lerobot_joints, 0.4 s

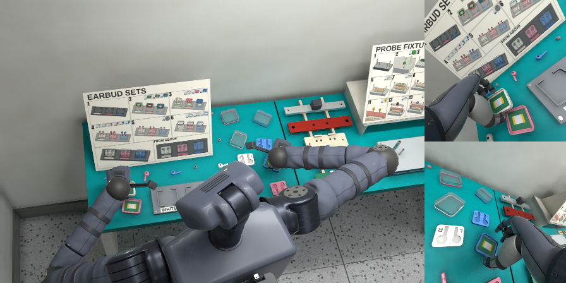R joints 49 79 -88 126 21 -75 112, 395 -393 43, 0 0 -100, 71 -70 0, 44, tips 15 7 125, 15 87 126, 6 44 75, -10 40 66, -21 39 59. L joints 24 39 -46 120 23 -77 40, 465 137 60, -3 2 -100, -96 27 3, 32, tips 15 -14 124, 15 -76 126, 6 -45 63, -10 -42 56, -22 -41 51. Torso joints 732. Base. Camera -299 273 1659, 44 -26 -86, -39 -92 7
{"right_j1.pos": 48.7, "right_j2.pos": 78.8, "right_j3.pos": -87.6, "right_j4.pos": 126.1, "right_j5.pos": 21.0, "right_j6.pos": -75.3, "right_j7.pos": 112.0, "right_grip.pos": 45, "right_thumb_x.pos": 15.2, "right_thumb_y.pos": 6.8, "right_thumb_z.pos": 124.9, "right_index_x.pos": 15.0, "right_index_y.pos": 87.2, "right_index_z.pos": 125.7, "right_middle_x.pos": 6.1, "right_middle_y.pos": 43.6, "right_middle_z.pos": 74.8, "right_ring_x.pos": -9.8, "right_ring_y.pos": 40.2, "right_ring_z.pos": 66.2, "right_little_x.pos": -21.2, "right_little_y.pos": 38.7, "right_little_z.pos": 59.2, "left_j1.pos": 24.3, "left_j2.pos": 38.8, "left_j3.pos": -46.5, "left_j4.pos": 120.3, "left_j5.pos": 22.6, "left_j6.pos": -77.1, "left_j7.pos": 39.9, "left_grip.pos": 33, "left_thumb_x.pos": 15.3, "left_thumb_y.pos": -13.9, "left_thumb_z.pos": 124.2, "left_index_x.pos": 15.0, "left_index_y.pos": -76.3, "left_index_z.pos": 125.6, "left_middle_x.pos": 6.1, "left_middle_y.pos": -45.1, "left_middle_z.pos": 63.0, "left_ring_x.pos": -10.1, "left_ring_y.pos": -41.9, "left_ring_z.pos": 56.5, "left_little_x.pos": -21.8, "left_little_y.pos": -41.3, "left_little_z.pos": 51.1, "t1.pos": 732.2, "forward.pos": 0.0, "left.pos": 0.0, "turn_left.pos": 0.0}

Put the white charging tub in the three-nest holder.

{"right_j1.pos": 48.7, "right_j2.pos": 78.8, "right_j3.pos": -87.6, "right_j4.pos": 126.1, "right_j5.pos": 21.0, "right_j6.pos": -75.3, "right_j7.pos": 112.0, "right_grip.pos": 45, "right_thumb_x.pos": 15.3, "right_thumb_y.pos": 6.5, "right_thumb_z.pos": 124.9, "right_index_x.pos": 15.1, "right_index_y.pos": 86.9, "right_index_z.pos": 125.6, "right_middle_x.pos": 6.1, "right_middle_y.pos": 43.6, "right_middle_z.pos": 74.9, "right_ring_x.pos": -9.8, "right_ring_y.pos": 40.2, "right_ring_z.pos": 66.4, "right_little_x.pos": -21.0, "right_little_y.pos": 38.7, "right_little_z.pos": 59.0, "left_j1.pos": 25.0, "left_j2.pos": 25.8, "left_j3.pos": -54.4, "left_j4.pos": 121.4, "left_j5.pos": 11.3, "left_j6.pos": -90.9, "left_j7.pos": 46.8, "left_grip.pos": 18, "left_thumb_x.pos": 16.1, "left_thumb_y.pos": -23.1, "left_thumb_z.pos": 123.3, "left_index_x.pos": 16.4, "left_index_y.pos": -67.5, "left_index_z.pos": 124.4, "left_middle_x.pos": 6.1, "left_middle_y.pos": -45.2, "left_middle_z.pos": 62.7, "left_ring_x.pos": -10.5, "left_ring_y.pos": -41.5, "left_ring_z.pos": 56.9, "left_little_x.pos": -21.1, "left_little_y.pos": -40.6, "left_little_z.pos": 51.6, "t1.pos": 732.2, "forward.pos": 0.0, "left.pos": 0.0, "turn_left.pos": 0.0}
